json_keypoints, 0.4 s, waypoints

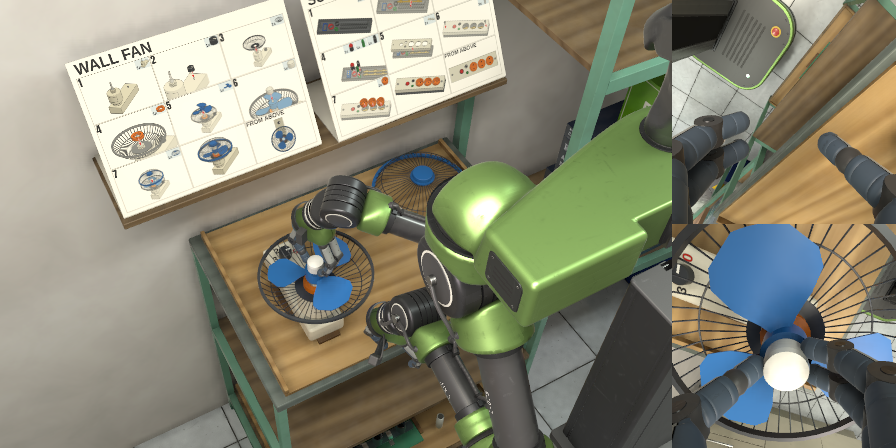R 483 272 1071, -1 1 -100, -89 -46 0, 27, tips 0 -22 146, 12 21 147, -12 23 147. L 262 204 998, 1 -22 -98, 85 51 -11, 51, tips 0 35 146, 12 -34 147, -12 -34 146. Base. Camera -407 675 2354, 57 -29 -77, -47 -88 -1
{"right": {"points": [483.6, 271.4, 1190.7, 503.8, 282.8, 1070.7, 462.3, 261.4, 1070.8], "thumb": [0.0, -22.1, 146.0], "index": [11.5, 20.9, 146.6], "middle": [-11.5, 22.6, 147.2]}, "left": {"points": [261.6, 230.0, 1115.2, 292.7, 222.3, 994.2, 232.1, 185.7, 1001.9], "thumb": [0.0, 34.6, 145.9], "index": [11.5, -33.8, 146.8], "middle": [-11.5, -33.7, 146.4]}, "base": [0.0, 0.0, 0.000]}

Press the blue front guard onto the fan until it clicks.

{"right": {"points": [482.8, 271.0, 1190.9, 495.6, 264.7, 1070.9, 470.6, 279.0, 1070.9], "thumb": [0.0, -7.6, 140.0], "index": [11.5, 11.1, 142.8], "middle": [-11.5, 10.7, 142.7]}, "left": {"points": [261.5, 230.5, 1115.0, 292.9, 223.0, 994.0, 232.0, 186.2, 1001.7], "thumb": [0.0, 34.9, 145.9], "index": [11.5, -34.2, 146.8], "middle": [-11.5, -34.1, 146.4]}, "base": [-0.4, 0.6, 0.000]}
